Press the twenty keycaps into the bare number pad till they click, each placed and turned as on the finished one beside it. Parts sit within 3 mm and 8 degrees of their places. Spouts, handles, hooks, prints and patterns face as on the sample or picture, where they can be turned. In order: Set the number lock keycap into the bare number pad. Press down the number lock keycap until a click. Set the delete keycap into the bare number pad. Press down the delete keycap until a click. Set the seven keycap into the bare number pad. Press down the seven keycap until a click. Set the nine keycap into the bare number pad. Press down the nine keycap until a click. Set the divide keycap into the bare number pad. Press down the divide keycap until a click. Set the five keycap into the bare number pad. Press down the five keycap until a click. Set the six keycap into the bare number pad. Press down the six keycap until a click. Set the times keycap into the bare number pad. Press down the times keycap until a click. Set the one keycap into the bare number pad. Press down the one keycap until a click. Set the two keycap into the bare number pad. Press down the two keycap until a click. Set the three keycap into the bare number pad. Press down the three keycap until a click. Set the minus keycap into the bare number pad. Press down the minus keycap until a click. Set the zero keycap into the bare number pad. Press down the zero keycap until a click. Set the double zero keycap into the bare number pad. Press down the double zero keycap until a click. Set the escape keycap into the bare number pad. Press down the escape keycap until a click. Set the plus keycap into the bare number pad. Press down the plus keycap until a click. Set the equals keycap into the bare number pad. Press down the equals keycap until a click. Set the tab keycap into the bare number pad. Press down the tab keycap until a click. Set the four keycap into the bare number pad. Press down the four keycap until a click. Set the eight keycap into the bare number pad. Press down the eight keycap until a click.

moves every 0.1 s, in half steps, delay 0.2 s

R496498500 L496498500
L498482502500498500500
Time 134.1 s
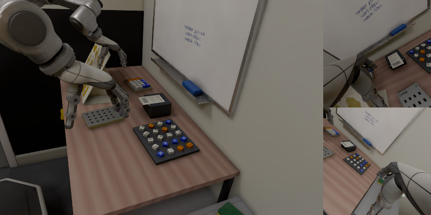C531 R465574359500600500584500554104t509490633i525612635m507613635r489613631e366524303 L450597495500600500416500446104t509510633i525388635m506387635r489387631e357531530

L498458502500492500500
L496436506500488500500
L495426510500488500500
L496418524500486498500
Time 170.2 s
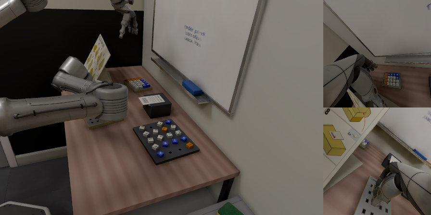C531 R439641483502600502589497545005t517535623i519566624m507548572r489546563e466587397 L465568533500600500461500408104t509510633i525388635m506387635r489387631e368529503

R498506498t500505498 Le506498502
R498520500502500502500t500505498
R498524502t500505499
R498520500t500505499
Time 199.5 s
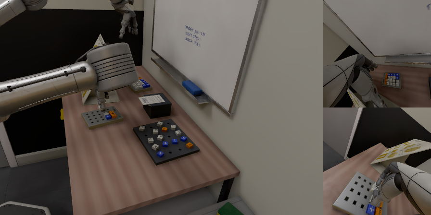C531 R439639475498600502455497589005t517536622i518566624m507548571r490545564e472551375 L465568533500600500461500408104t509510633i525388635m506387635r489387631e368528504

R498498498502500500500
hold
hold
hold
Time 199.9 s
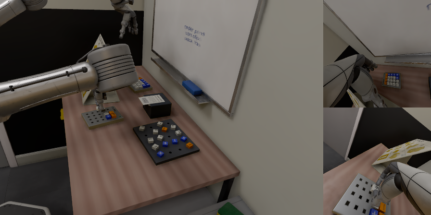C531 R437641475497600502454497589005t517536622i518566624m507548571r490545564e472552376 L465568533500600500461500408104t509510633i525388635m506387635r489387631e368528504

hold
hold
R498500498
hold
R498500498
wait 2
R498512498500498500500
R498526498502494502500
R498526498
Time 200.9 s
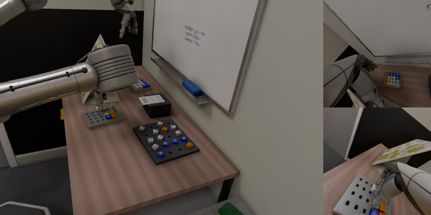C531 R437641475497600502454496589005t517536622i518566624m507548571r490545564e472552376 L465568533500600500461500408104t509510633i525388635m506387635r489387631e368528504

R500516498500498500500
R498510498e497504510
R496508498
hold
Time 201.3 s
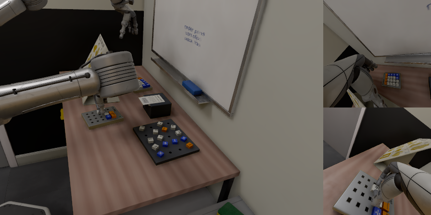C531 R438646475496600503452496587005t517536622i518566624m507548571r490545564e473556377 L465568533500600500461500408104t509510633i525388635m506387635r489387631e368528504

Rt500505498
hold
hold
R498500498t500503499i501497499
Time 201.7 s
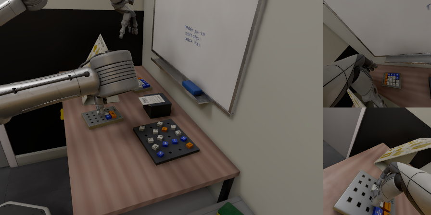C531 R437647475496600503452496587005t517536622i518566624m507548571r490545564e473556377 L465568533500600500461500408104t509510633i525388635m506387635r489387631e368528504

Rt500501500i500499500
Rt500499500i500501500
R498496498
R498492498t500498500
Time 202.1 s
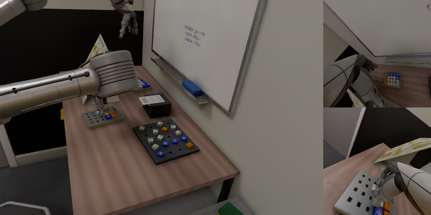C531 R437647475496600503452496587005t517536622i518567624m507548571r490545564e473556377 L465568533500600500461500408104t509510633i525388635m506387635r489387631e368528504

R498488498t499495500i499504500m500499504r500499503
R501486492494500496500m500499506r500499505
R505486488487500489500m500500506r500499505
R507492486483500487500m500500504r500500504
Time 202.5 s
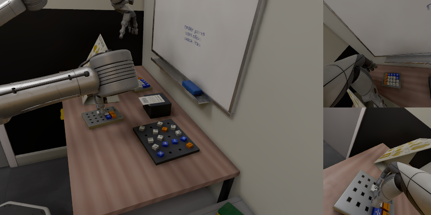C531 R438645475496600502452496587010t517532622i518569624m507547574r490544566e473555377 L465568533500600500461500408104t509510633i525388635m506387635r489387631e368528504

R509502487481500487500
R507512490487500491500m500500502
R502518496
R498524498
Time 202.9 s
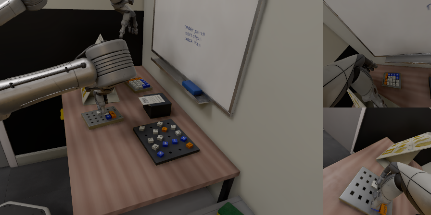C531 R440645472505599490452511587013t516530622i518571624m507547579r490544571e470551380 L465568533500600500461500408104t509510633i525388635m506387635r489387631e368528503

R498530496e499516514
R500526496i499504503e499514510
R500522494i498508505
Ri498510506
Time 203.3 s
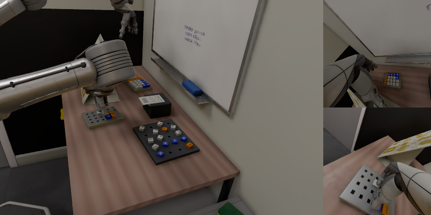C531 R440647472506599490452511587009t516530622i519565619m507547580r490544571e470552382 L465567532500600500461500408104t509510633i525388635m506387635r489387631e368528504

Ri498511507
Ri497513508
R502516494i497514508
R505496492498502498500i497515508
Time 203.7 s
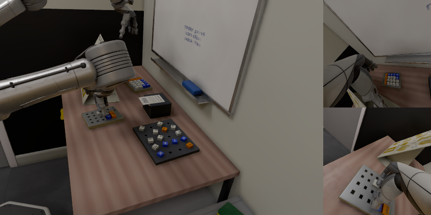C531 R440648472505599491452511587010t516530622i519565619m507547580r490544571e470552382 L465568532500600500461500408104t509510633i525388635m506387635r489387631e368528503

R513476489498506498500i497516508
R546466479500522498500i497515507
R579464465504538498500i498508502
R604470451508552499500i501494497e518482419
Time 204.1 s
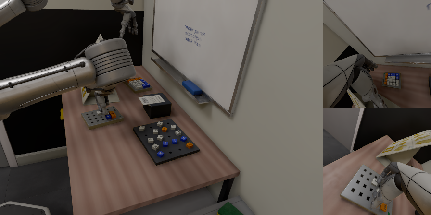C531 R442644471505599490455511589016t516530622i516579627m507547580r490544571e470550380 L465568533500600500461500408104t509510633i525388635m506387635r489387631e368528503

R616482446510558499500i502490496e520500413
R622492444510560499500i502491496e522524411
R622500446508560497500
R610504451508556497500
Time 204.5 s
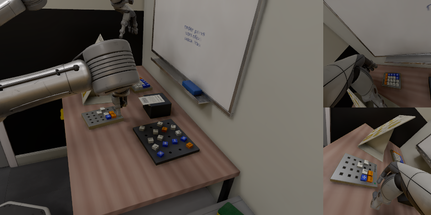C531 R465639461503600494491506599014t516530622i517574625m507547580r490544571e474546363 L465567532500600500461500408104t509510633i525388635m506387635r489387631e368528504

R593508458506548494500
R564512470504534496500
R535514482502520496500
R512508495
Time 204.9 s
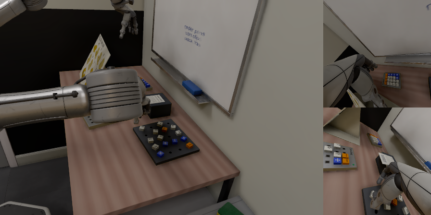C531 R487641452503600498529501596013t516530622i518572624m507547580r490544571e477555347 L465568532500600500461500408104t509510633i525388635m506387635r489387631e368528503

hold
R496500500500500500500
hold
R498498500
